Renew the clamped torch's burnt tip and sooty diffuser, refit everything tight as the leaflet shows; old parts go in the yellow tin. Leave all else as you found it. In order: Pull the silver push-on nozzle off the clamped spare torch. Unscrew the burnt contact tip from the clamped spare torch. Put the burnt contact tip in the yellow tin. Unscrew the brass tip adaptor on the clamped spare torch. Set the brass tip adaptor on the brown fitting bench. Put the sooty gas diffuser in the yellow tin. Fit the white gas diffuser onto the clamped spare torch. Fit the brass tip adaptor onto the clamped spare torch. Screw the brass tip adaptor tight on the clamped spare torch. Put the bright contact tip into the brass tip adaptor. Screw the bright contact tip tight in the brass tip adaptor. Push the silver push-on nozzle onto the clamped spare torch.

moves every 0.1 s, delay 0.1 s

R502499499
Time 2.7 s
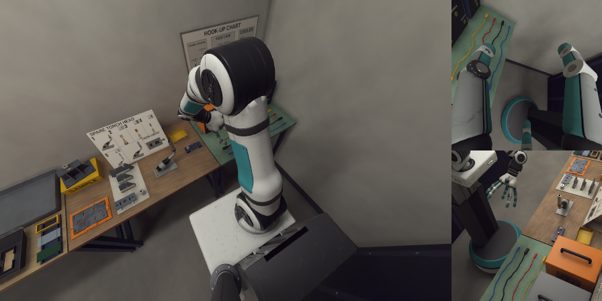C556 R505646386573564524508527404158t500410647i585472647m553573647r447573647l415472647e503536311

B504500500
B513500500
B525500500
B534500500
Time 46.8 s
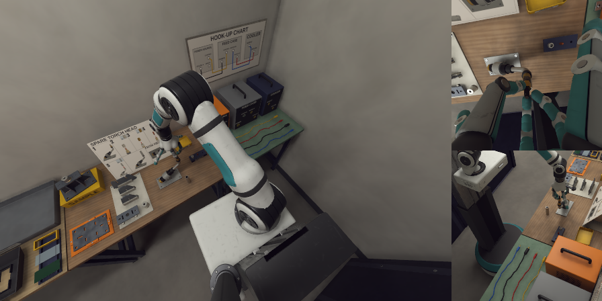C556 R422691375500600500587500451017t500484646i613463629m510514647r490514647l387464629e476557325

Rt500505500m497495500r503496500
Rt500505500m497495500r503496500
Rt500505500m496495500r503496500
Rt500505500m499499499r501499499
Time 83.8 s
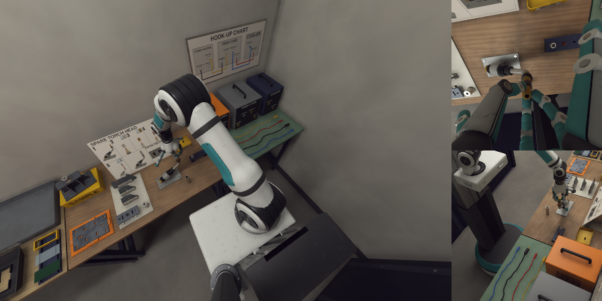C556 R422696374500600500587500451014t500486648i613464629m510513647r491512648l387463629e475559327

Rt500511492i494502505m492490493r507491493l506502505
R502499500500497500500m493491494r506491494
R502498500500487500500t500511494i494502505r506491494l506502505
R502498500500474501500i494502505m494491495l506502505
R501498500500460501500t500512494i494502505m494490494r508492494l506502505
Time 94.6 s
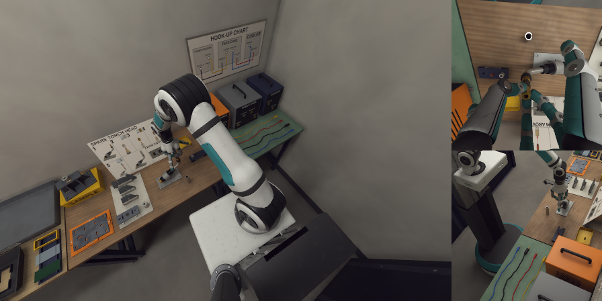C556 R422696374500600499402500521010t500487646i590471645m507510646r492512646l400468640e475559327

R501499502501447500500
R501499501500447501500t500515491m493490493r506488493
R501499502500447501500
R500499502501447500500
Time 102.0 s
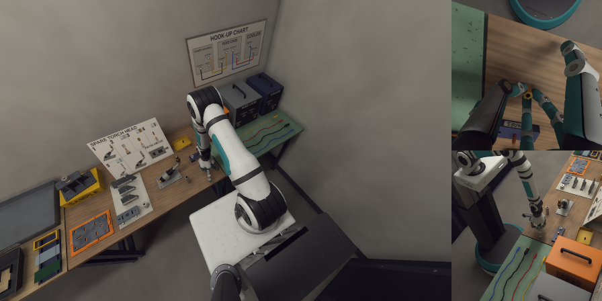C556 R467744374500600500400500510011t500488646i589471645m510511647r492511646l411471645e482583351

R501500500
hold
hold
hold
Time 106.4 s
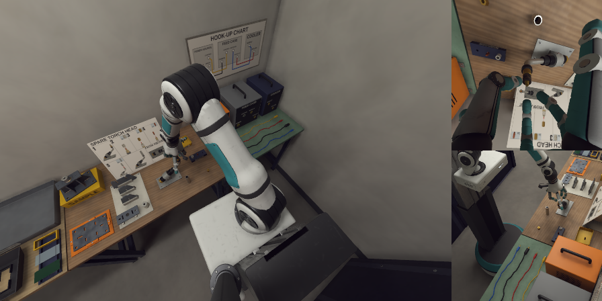C556 R422693374480596518403478509038t500473647i613464629m516522647r484522647l389464631e481551321

Rl497499497
hold
hold
R501509500t500504500m498497500r502497500l499500499
R501518500t500505500m497496500r503496500
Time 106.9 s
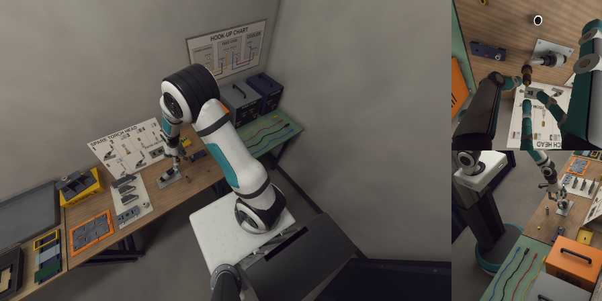C556 R422693374480596518403478509038t500473647i613464629m516522647r484522647l388464630e480551322

R501519500t500505500m497496500r503495500
R501514500t500505500m497495500r503495500l498499498
R502507499t500505500m497496500r503495500
Rt500505500m496495500r504495500
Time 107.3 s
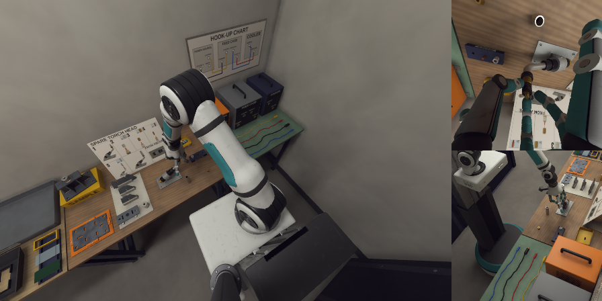C556 R422702374480596518403478509025t500480647i613464629m513517647r488517647l389464631e477556325

Rt500506500m496495500r504495500
Rt500506500m496495500r504495500
R501499500t500501499m499499499
Rt500506496i499500501m497495496r504495496
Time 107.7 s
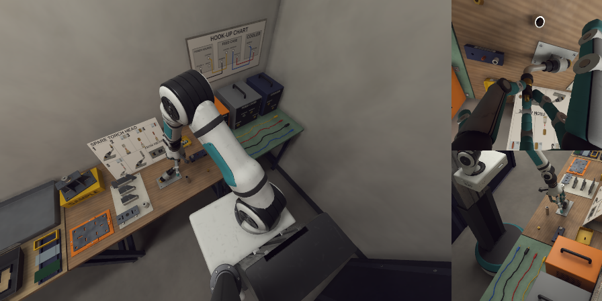C556 R422702374480596518403478509016t500484648i613464629m510513648r491513648l388464630e477556325

Rt500511493i495501504m494492494r506492493l503501503
Rt500515492i494502505m492490493r507490492l506502505
Rt500514492i494502505l508503507
Ri494502505m493491494
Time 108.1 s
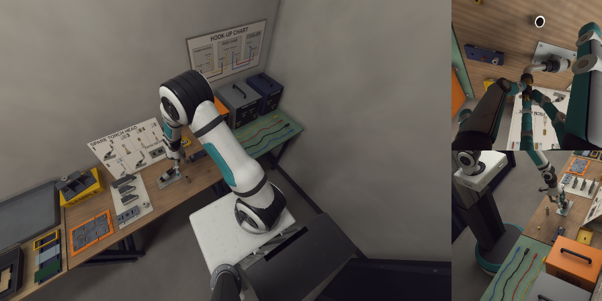C556 R422702374480596518403478509013t500485647i608465633m509512646r492511646l392465634e477556325

Ri494502505l506502505
Ri494502504
R501496500i494502504l504501503
R501485500i494502504
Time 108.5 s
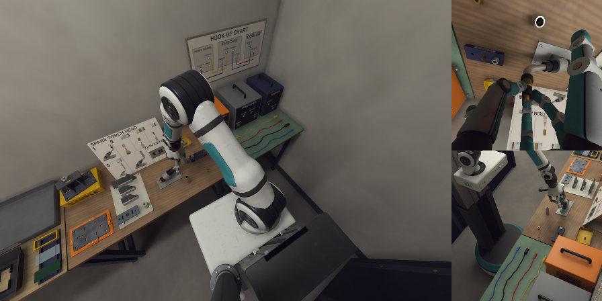C556 R422702374480596518403478509013t500485646i602467638m509512646r492511646l398467638e477556325

R501475500i493502504
R503475503
R506482508501500500500
R512494523502499500500i496501502r506491494
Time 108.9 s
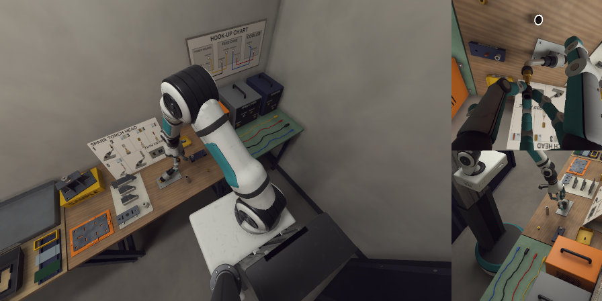C556 R423693376480596518403478509013t500485646i594470643m509512646r492511646l400468640e481551322

R517506537504498500500
R515518546505498500500
R509527548506497500500i498501501r505490494
R499533546506497500500
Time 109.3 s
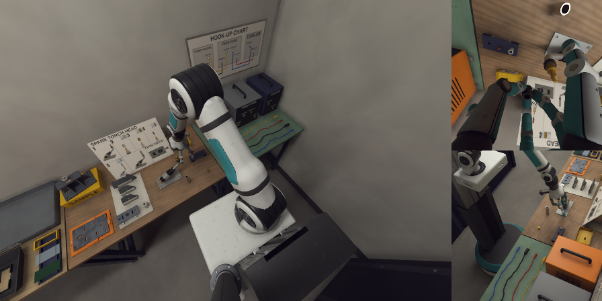C556 R428698392479595523403478505013t500485646i591470645m509512646r492511646l400468640e481559332

R490536543505497500500
R482536541505496501500
R478536540505497501500
R477534538502498500500
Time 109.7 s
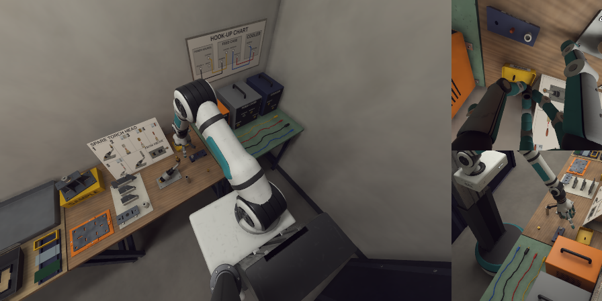C556 R423713411478593528403478498013t500485646i590471645m509512646r492511646l400468640e476578343

R476532536499498499500
R480527530497498497500i499500500m495490494r506491494
R485522522496499496500
R487518517496500497500
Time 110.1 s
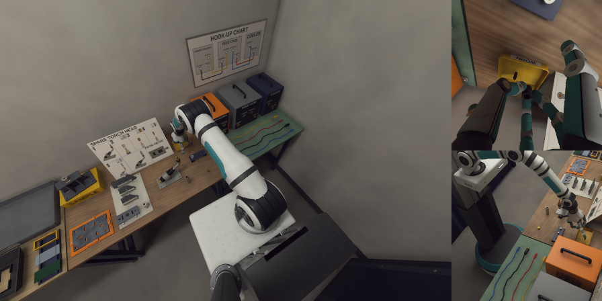C556 R414726424480595525402480496013t500485646i589471645m509512646r492511646l400468640e472596349

R488518515496500497500
R491518512496500497500
R495517509496500497500
R498510504497500498500
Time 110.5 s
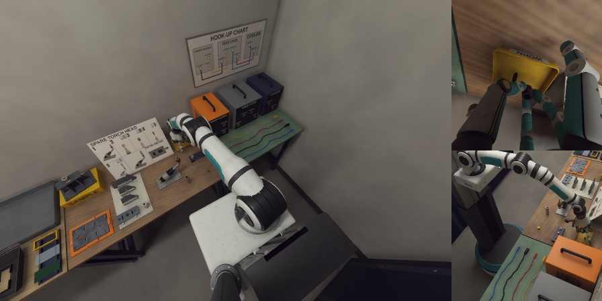C556 R409734431485597519401486497013t500485646i589471645m509512646r492511646l400468640e471618350

R501503500
hold
hold
hold
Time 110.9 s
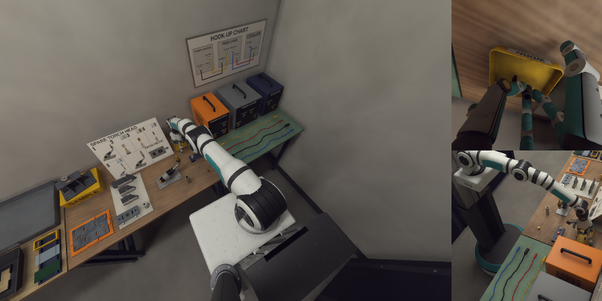C556 R408737432487598516401488497013t500485646i589471645m509512646r492511646l400468640e471627350

R502506499
R503511499
R503508499
R502501499
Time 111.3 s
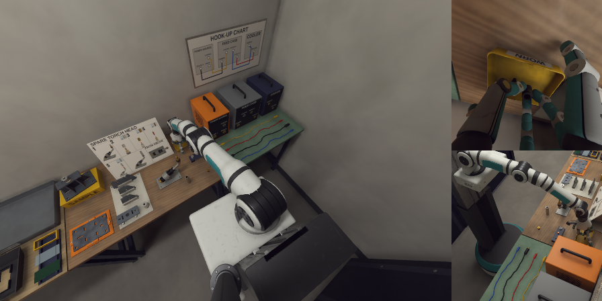C556 R409740432488598516401488497013t500485646i589471645m509512646r492511646l400468640e472631350

Rm493491495r504491495
hold
hold
hold
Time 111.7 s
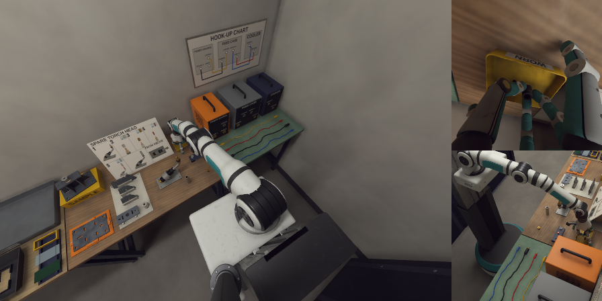C556 R409741431487598516401488497013t500485646i589471645m509512647r492511646l400468640e472631350

Rt500507496m497495497r503495497
R501498499500501500500t500501500m501500500r501500500
Rt500499500r500501500
Rm500501500
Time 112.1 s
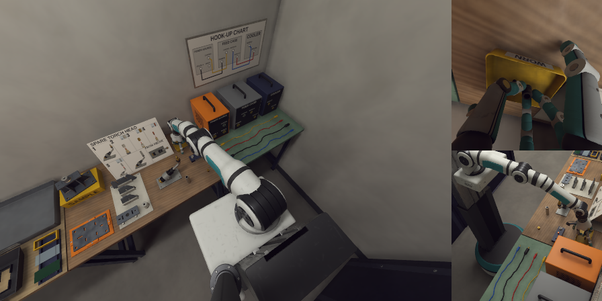C556 R409741432488598516401488498015t500484647i589471645m510513647r491512647l400468640e472631350

Rt500500499m500501499r499500499
Rt500499499r499501499
Rt500495499i502499499m503504499r496504499l499500499
R502497499t500491499i512496494m505507500r494507500l494498495
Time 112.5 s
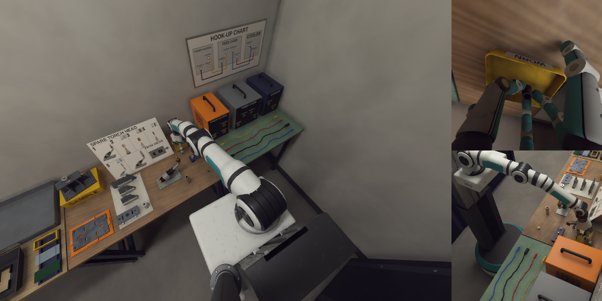C556 R409741432488598516401488498018t500483646i589471645m510514646r490513646l400468640e472632350

R502487499501500501500t500491500i516495491m506508500r494508501l495498496
R503477498502500502500i515495490l488496490
R507476494503502503500i511497492
R511482489504504504500i509497493l492498494
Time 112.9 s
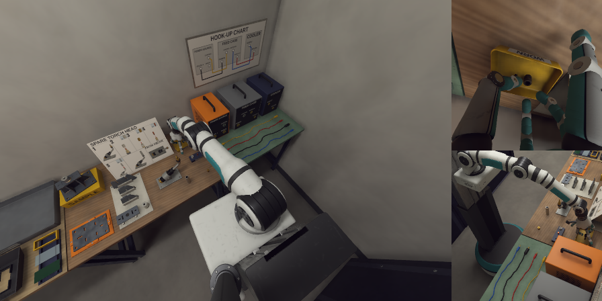C556 R409735431486597518401486498037t500473646i605466636m516521646r484521647l396466637e471622350

R512485487504504505500i506498495r500501500
R513485486504505505500i503499497l496499497
R520487478502508504500l496499496
R529489468500512504500l497499497
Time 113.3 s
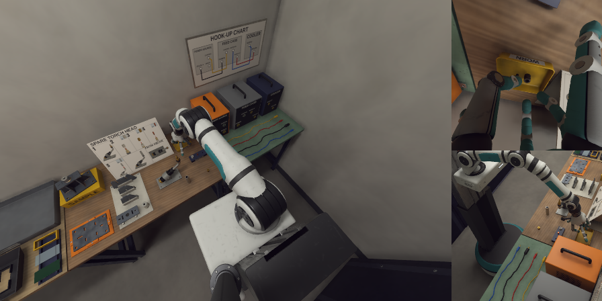C556 R414728426481595526402479505038t500473646i611464631m516522646r484522647l389464631e472602350

R535494461495514502500i503499497l497499497
R537499459490515499500
R534508462486515494500
R530515467482513490500
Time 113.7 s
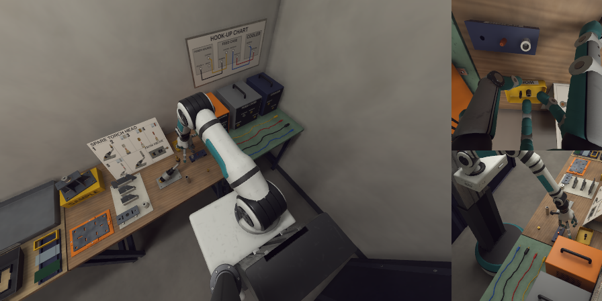C556 R428727409484597521406479527038t500473646i611464631m516522646r484522647l389464631e475586347

R522519477483509489500
R513519488487506491500
R506513495493503495500
R503504498497501498500
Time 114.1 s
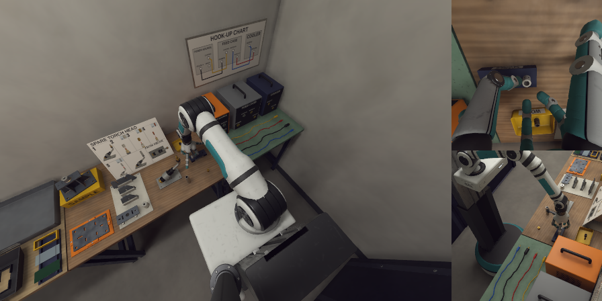C556 R436735400500600501409499541038t500473646i612464630m516522646r484522647l388464630e474592349

hold
hold
hold
hold
hold
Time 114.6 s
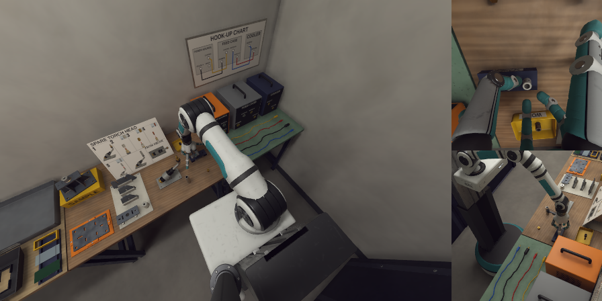C556 R436735400500600500409500541038t500473646i612464630m516522646r484522647l388464630e474592349

hold
R500500500
hold
hold
hold
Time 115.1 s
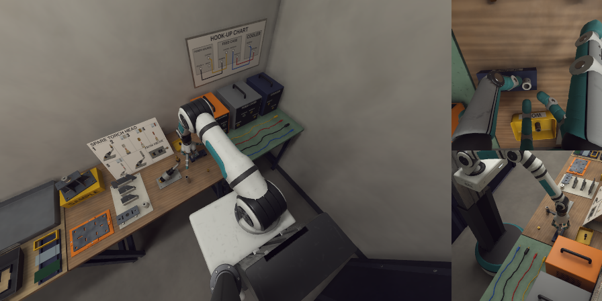C556 R436736400500600500409500541038t500473646i612464630m516522646r484522647l388464630e474593349

R502505499t500502500i501500499m499499500r502498500l499499499
R502512498t500504500m497497500r503496500
R501514498t500504500r503496500
R501511498t500504500m497496500r503495500
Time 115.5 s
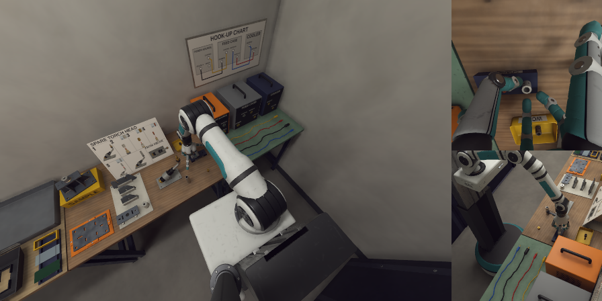C556 R436740400500600500409500541032t500476646i611464631m514520646r486519647l388463630e473596350

R501506499t500504500m498496500r503495500
Rt500504500m498496500r503495499
Rt500504500m497496500r504495499
Rt500504500m497496500r503496500
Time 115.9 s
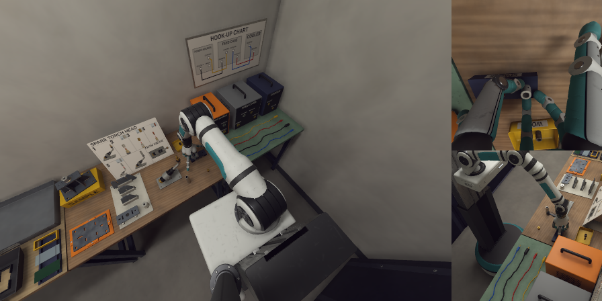C556 R436742400500600500409500541022t500480646i611464631m512516646r489514647l388463630e473598350

Rt500504500m497496500r503497500
Rm497496500r503496500
Rt500499500m497496500r500500499
Rt500501499m499499499r501498499
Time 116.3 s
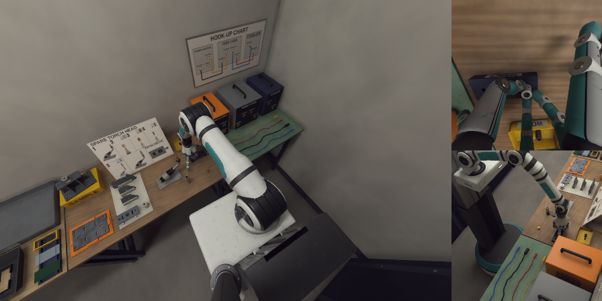C556 R436742400500600500409500541015t500482647i611464631m509512647r492512647l388463630e473598350

Rt500507497i501499499m497497497r503495497l501500500
Rt500511495i498501502m496495496r506492496l504502504
Ri494502505m496494496r506492495l506502505
Ri492503506l506502505
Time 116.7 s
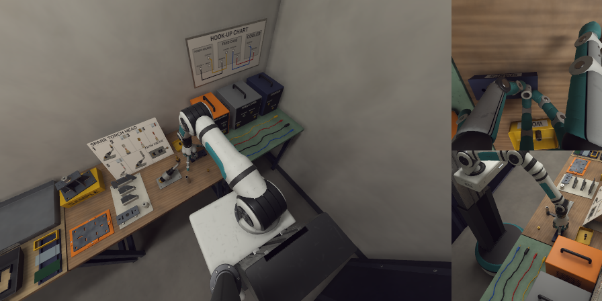C556 R436742400500600500409500541013t500484646i610464632m508512646r492511647l390464631e473598350

Ri493502505l506502505
Ri494502505l506502505
R502497500i494502504l506502504
R502485500501500501500i494502504l506502504
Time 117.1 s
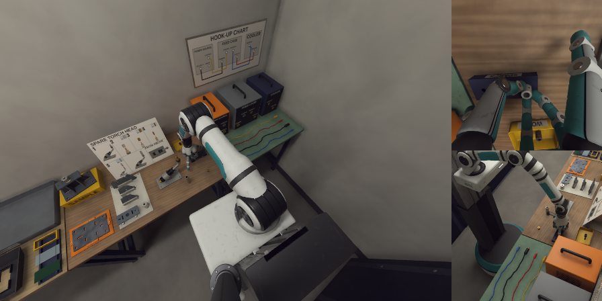C556 R436742400500600500409500541013t500484646i602467639m509512646r492511647l397466637e473598350

R501471499502499502500
R501458495508498506500i496501502l506502503
R501449490514497510500
R500444485514496510500i496501502l505502503
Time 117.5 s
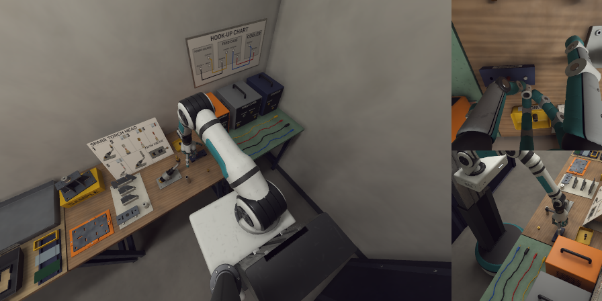C556 R436728398494599509408491539013t500484646i595469642m509512646r492511647l404469642e475586347

R498445482510495508500i496501502l505502503
R493447480507494505500l505502502
R488449478504494503500t500510495i497501501m495493496r506492495l503501501
R481454474497495498500t500512494m495492495r506491494l502500500
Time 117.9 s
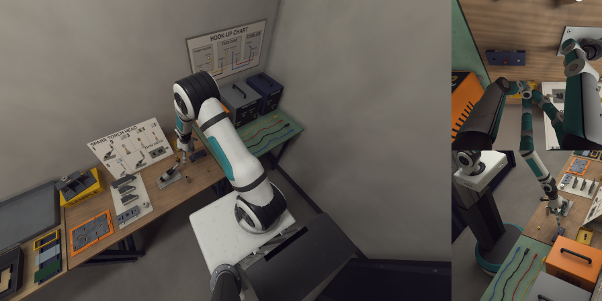C556 R433705391482596522407476529013t500484646i591470644m509511646r492511647l410471645e480562335

R476461470489495492500t500513493m494491494r507490493
R477474468486497488500i499500500
R482486470485498486500
R490499480489499490500
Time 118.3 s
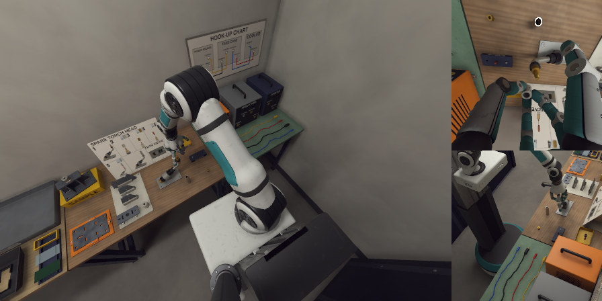C556 R424691378493599508404491526012t500485646i589471645m508511646r492511647l411471645e480554325

R497508491494500495500
R502509497t500511494m495493496r506491495
Rt500509495m496495497r505493496
R501499500
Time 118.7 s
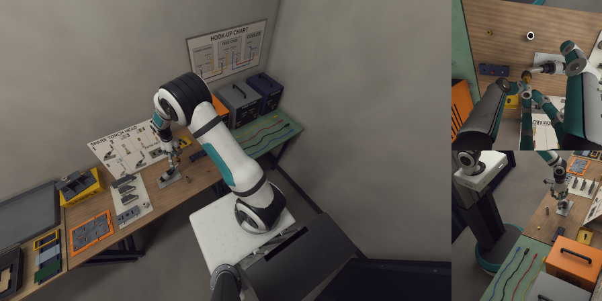C556 R422693374500600500404500526013t500485646i589471645m508512646r492511647l411471645e476558326

Rm496494496r505492495
hold
R501500500501500500500
hold
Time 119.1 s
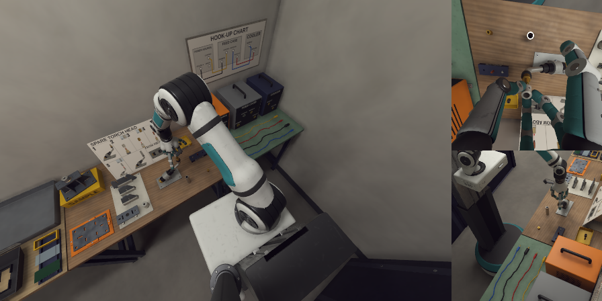C556 R422693375500600500404500526013t500485646i589471645m508512646r492511647l411471645e475558326

R501501499501500500500
R501503499
R502504499
R501503500
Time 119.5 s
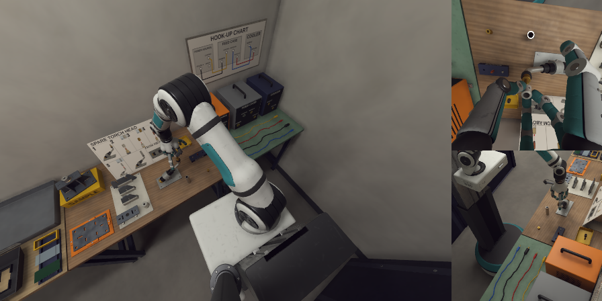C556 R422695374500600501404500526013t500485646i589471645m508512646r492511647l411471645e475559326

R501502500
R501501500
R502503499
R502504499
